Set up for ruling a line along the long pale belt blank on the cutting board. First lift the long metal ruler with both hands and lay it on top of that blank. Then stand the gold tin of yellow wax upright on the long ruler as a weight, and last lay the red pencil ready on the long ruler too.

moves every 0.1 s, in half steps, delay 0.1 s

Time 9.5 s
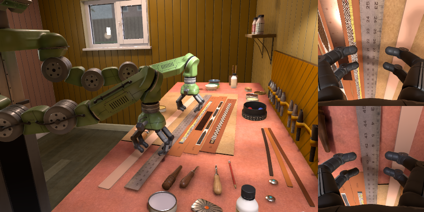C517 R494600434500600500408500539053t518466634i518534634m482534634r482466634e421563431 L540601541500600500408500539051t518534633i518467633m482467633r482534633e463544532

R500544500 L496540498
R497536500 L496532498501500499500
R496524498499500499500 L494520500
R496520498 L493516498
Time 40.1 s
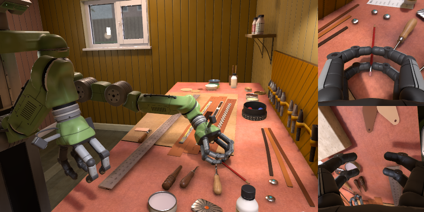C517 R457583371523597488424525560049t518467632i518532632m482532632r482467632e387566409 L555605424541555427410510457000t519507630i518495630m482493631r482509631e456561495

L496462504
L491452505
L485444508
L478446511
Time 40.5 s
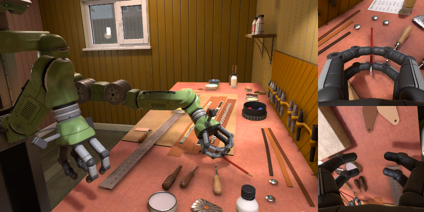C517 R457582371523597488424525560049t518467632i518532632m482532632r482467632e387566409 L554597424541555427410510457000t519507630i518495630m482493631r482509631e455559496

L477456513e481508509
L480468510e487508506
L485482508e493502504
hold
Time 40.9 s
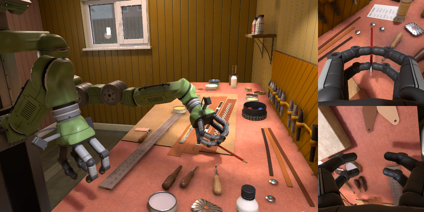C517 R457582371523597488424525560049t518467632i518532632m482532632r482467632e387566409 L550589426541555428410510457000t519507630i518495630m482493631r482509631e451561497

hold
hold
Lt500499499
L496498501
L487498503500504500500
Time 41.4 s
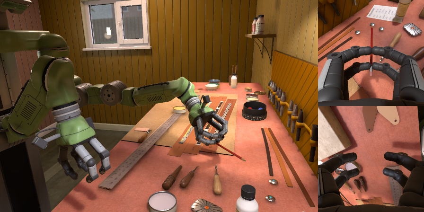C517 R457583371523597488424525560049t518467632i518532632m482532632r482467632e387566409 L550589426541555427410510457000t519508630i518495630m482493631r482509631e451561497

L475498508500508500500
L454500514500516500500
L434502519500522500500
L418504525500528500500
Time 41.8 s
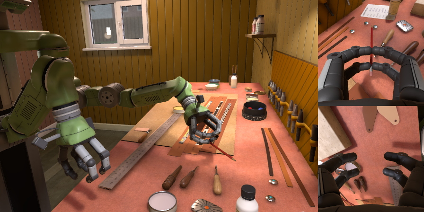C517 R457583371523597488424525560049t518467632i518532632m482532632r482467632e387566409 L543589428535556424407510465000t519508630i518495630m482493631r482509631e448563499

L405506528500534500500
L402506528500536500500e464532526
L402506528500536500500e469528522
L402504528500536503500e469520519
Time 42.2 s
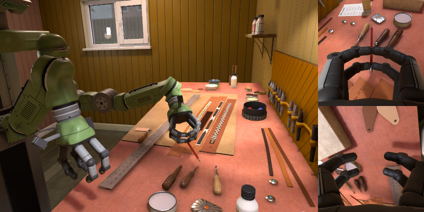C517 R457582371523597488424525560049t518467632i518532632m482532632r482467632e387566409 L520590435515555418401511490000t519508630i518495630m482493631r482509631e438573506

L401504526500536503500
L401506526501536501500
L402506528500536500500
L402506528499536501500
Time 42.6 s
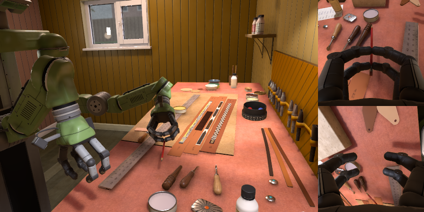C517 R457583371523597488424525560049t518467632i518532632m482532632r482467632e387566409 L501591439497556417401511511000t519508630i518495630m482493631r482509631e431575509

L403508527500536503500
L415516522501532501500
L432528517501526501500
L458538510500518503500i500502499
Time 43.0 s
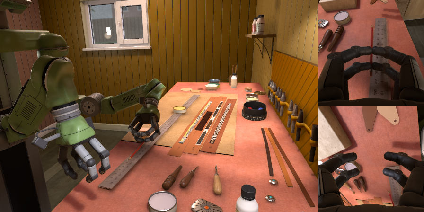C517 R457582371523597488424525560049t518467632i518532632m482532632r482467632e387566409 L480595445477556421407511535000t519508630i518495630m482493631r482509631e422578512

L484542503
L496534501
L499522501500500500500
hold
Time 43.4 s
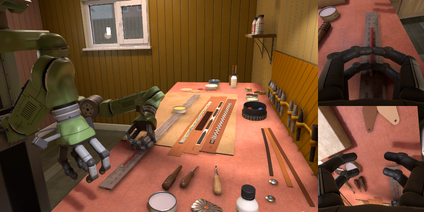C517 R457583371523597488424525560049t518467632i518532632m482532632r482467632e387566409 L478602445473555421408510538000t519508630i518495630m482493631r482509631e421580512

hold
hold
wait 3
L500500500
hold
